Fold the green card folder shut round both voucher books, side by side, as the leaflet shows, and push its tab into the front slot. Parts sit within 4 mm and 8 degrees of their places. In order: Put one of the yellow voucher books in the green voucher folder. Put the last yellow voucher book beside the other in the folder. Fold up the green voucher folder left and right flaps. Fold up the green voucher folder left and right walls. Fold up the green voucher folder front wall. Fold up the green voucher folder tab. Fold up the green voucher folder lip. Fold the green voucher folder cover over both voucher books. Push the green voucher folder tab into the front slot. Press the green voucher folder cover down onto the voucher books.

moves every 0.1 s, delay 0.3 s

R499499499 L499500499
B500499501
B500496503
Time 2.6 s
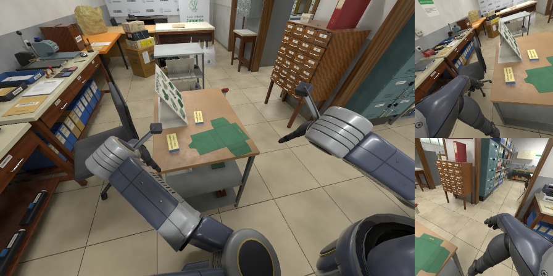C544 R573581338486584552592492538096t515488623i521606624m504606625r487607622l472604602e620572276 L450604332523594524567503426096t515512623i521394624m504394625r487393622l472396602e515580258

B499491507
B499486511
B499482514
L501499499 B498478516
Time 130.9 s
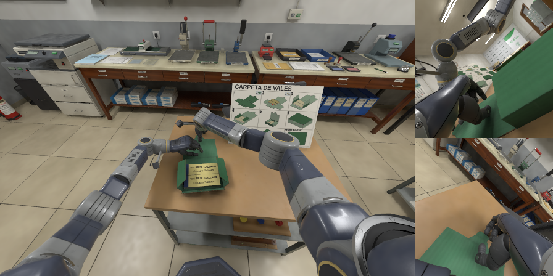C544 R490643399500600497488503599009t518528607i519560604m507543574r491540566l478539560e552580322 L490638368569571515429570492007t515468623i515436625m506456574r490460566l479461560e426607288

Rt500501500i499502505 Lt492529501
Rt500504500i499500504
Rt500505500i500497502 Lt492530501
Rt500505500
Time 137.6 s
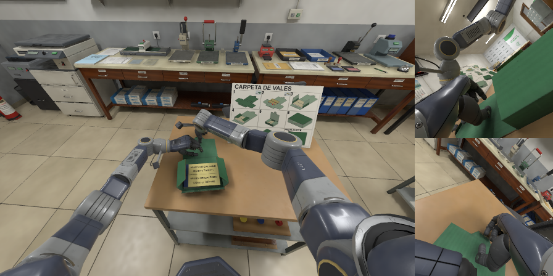C544 R490644396500600497488503599012t518528606i517566608m507543574r491540566l478539560e554581322 L490638368569571515429570492008t516469623i515436625m506456574r490460566l479461560e426607288

hold
hold
Rt500505500i500499499 Lt493527502
hold
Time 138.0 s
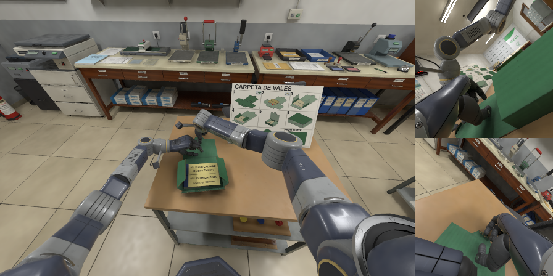C544 R490644396500600497488503599012t518528606i517567608m507543574r491540566l478539560e554581322 L490638368569571515429570492007t516468623i515436625m506456574r490460566l479461560e426607288

Lt493528502
Ri500499500
Lt493529501
hold
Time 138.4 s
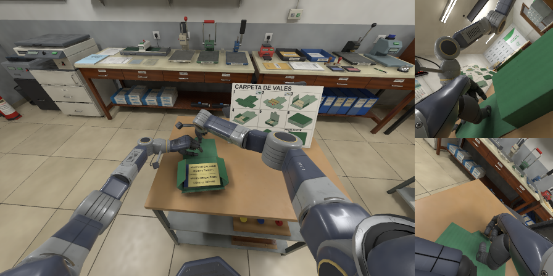C544 R490644396500600497488503599007t518533606i517568608m507543574r491540566l478539560e554581322 L490638368569571515429570492007t516468623i515436625m506456574r490460566l479461560e426607288

Rt500500499i501496498m500500499 Lt493529501
Rm500500498r500501499l501501499 Lt493530502
Ri501495498r500501498l501501498
Rm500500498
hold
Rt500501500l500500499
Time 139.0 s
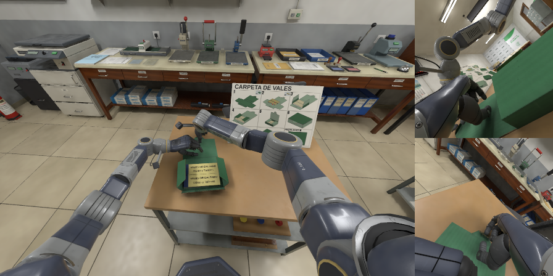C544 R490644396500600497488503599006t518534605i518566607m507543572r491541565l479539559e554581322 L490638368569571515429570492007t516468623i515436625m506456574r490460566l479461560e426607288

Lt493530501
Ri500497500
Rr499500499
Rt500501500
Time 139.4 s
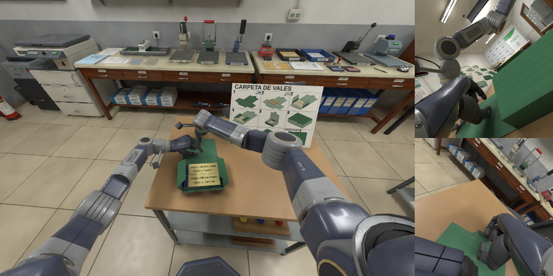C544 R490644396500600497488503599005t518534605i518564606m507543571r491541564l479540557e554581322 L490638368569571515429570492007t516468624i515436625m506456574r490460566l479461560e426607288

Ri500497500 Lt493531501
Rt500501500
Rt500502499i500497499m500500499
Rt501503499i501496499
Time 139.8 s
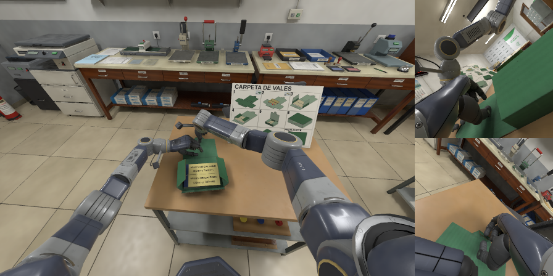C544 R490644396500600497488503599003t518535605i518562607m507543571r490541563l479540557e554581322 L490638368569571515429570492007t516468623i515436625m506456574r490460566l479461560e426607288

Rt501504499m500500499r500500499l500500499
Rt500504499i500496499m500500499
Rt500504499i500496499m500501498r500501498l500500498
Rt500504499r500501498
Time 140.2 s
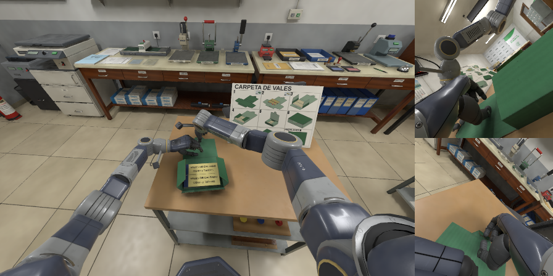C544 R490644396500600497488503599000t518538604i519559606m507543570r490541563l479540557e554581322 L490638368569571515429570492008t516469623i515436625m506456574r490460566l479461560e426607289

Rt499494503i499503503m500500502r500500502l500500503
Rl500501503
Ri499505504l500500503
R501501501i499504503m499500502r500500502
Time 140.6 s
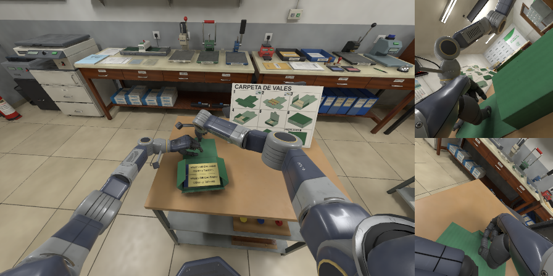C544 R490644396500600497488503599000t518539605i519557606m507544570r490541562l478540557e554581322 L490638368569571515429570492008t516469623i515436625m506456574r490460566l479461560e426607289

Rm499500502r500500502l501499501
Rm500500502
R500502500m500500502
R500502501i500501500
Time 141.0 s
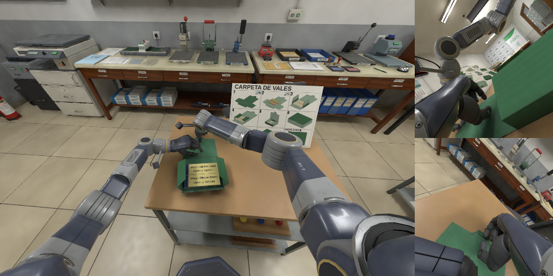C544 R490644396500600497488503599002t517535607i518560609m506543572r490541565l478540559e554581322 L490638368569571515429571492008t516469623i515436625m506456574r490460566l479461560e426607289

hold
Lt494530501
hold
Ri499500500
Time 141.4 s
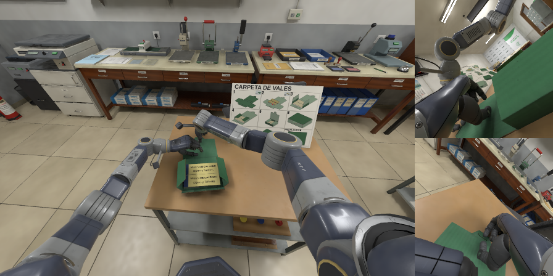C544 R490644396500600497488503599003t517534607i518560608m506543574r490541565l479539559e553581322 L490638368569571515429570492008t516469623i515436625m506456574r490460566l479461560e426607289

Lt494529502
Ri500499500
hold
L500510499t494531502i500498500
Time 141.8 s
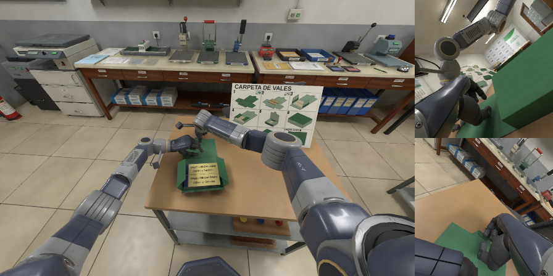C544 R490644396500600497488503599003t517534607i518560608m506543574r490541565l479539559e553581322 L490638368569571515429570492008t516469623i515436625m506456574r490460566l479461560e426607289

L500509499
R500499500i500499500 L500507499
R500498501 L500504498
R500497502 L499501498
R500495503499500500500i500499500 L497499500
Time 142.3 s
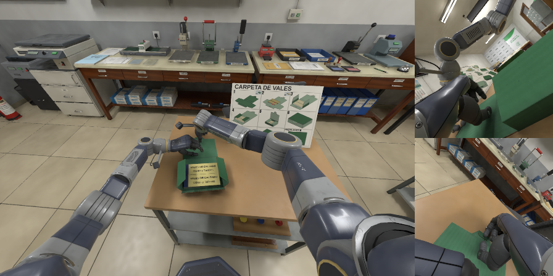C544 R490644396500600497488503599002t517534607i518560608m506543574r490541565l479539559e553581322 L490637368569571515429570492012t515472624i516434625m506456574r490460566l479461560e425607288

R499493504498500500500 L494496502500498501500
R498490505497500500500 L491496506499495501500t497521499
R498488506496500499500 L489497509498492501500t498514499
R499488505495500499500 L486499513497489501500t499508499e492500496
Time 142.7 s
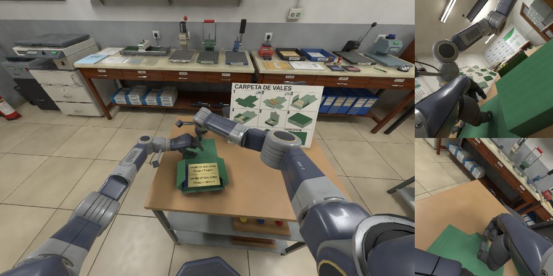C544 R490642398501600494488506599002t517534607i518559608m506543574r490541565l479539559e552579322 L489634368568571516429570491025t512485626i516434625m506456574r490460566l479461560e424607287

R498489504495500500500 L486501515497487501500t499502500e492501495
R498491503496500500500 L486503516498487502500t500498500
R499493501497500499500 L488505513498489501500t500495500
R500495501 L491507509499493500500t500494500
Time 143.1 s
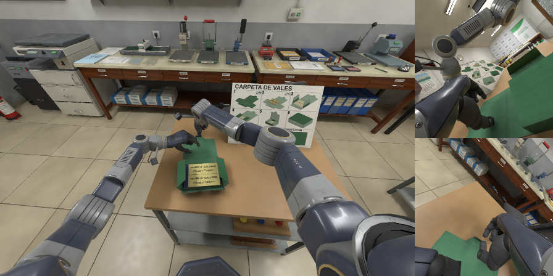C545 R489637400501599487488513598002t517534607i518559608m506543574r490541565l479539559e546576322 L484634375564573524431568476029t512489625i516434625m506456574r490460566l479461560e421608285

L495508506t500494500
L498509503500499501500t499495500
L500509501t499497500
L501508500
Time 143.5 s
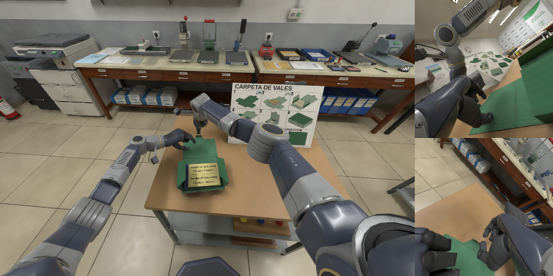C544 R489635401502599485488515598002t517534607i518559608m506543574r490541565l479539559e542574322 L480636379561574528433567469018t515478625i516434625m506456574r490460566l479461560e421608284

L502506499t498503501
Lt498505501
L502504499t498507501
hold
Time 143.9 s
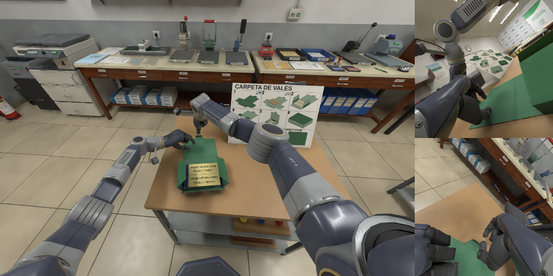C544 R489635401502599485488515598002t517534607i518559608m506543574r490541565l479539559e542574322 L480638379561574528432567469008t515468624i516434625m506456574r490460566l479461560e422608285

Lt498509502
Lt498510502
Lt498511502
R501499498
Lt499512502
R502499498 Lt498513502
hold
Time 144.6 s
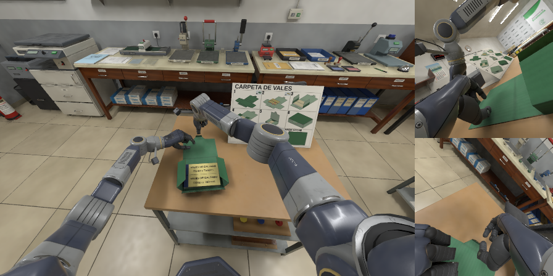C544 R489635401502599485488515598002t517534607i518559608m506543574r490541565l479539559e542574322 L480638380561574528433567469009t515469624i516434625m506456574r490460566l479461560e422608285

R501500499 Lt498514502
hold
Rt500498503i499503504 Lt498515502
Rt500488512i497515514
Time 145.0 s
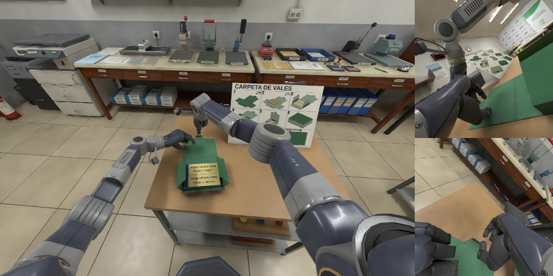C544 R489635400502599485488515598002t517534607i518559608m506543574r490541565l479539559e543574323 L480637380561574528433567469010t515470624i516434625m506456574r490460566l479461560e422608285

Rt501470517i496532516 Lt498516502
Rt500462513i498537510
Rt499471505i500529501
Rt497483499 Lt498517501
Rt498492498
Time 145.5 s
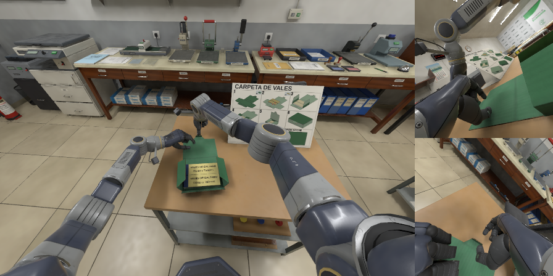C544 R489635400502599485488515598036t518513623i514585625m506543574r490541565l479539559e543574323 L480637380561574528433567469010t515470624i516434625m506456574r490460566l479461560e422608285

hold
Lt499517502
hold
hold
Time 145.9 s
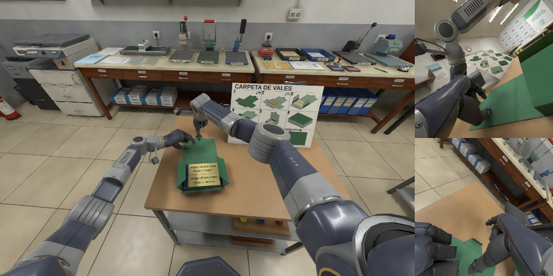C544 R489635400502599485488515598072t515488623i515606624m506543574r490541565l479539559e543574323 L480637380561574528433567469011t515472623i516434625m506456574r490460566l479461560e422608285

hold
hold
hold
hold
hold
Lt498517502
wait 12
Lt499517503
hold
hold
Lt498518501
hold
Lt498519501
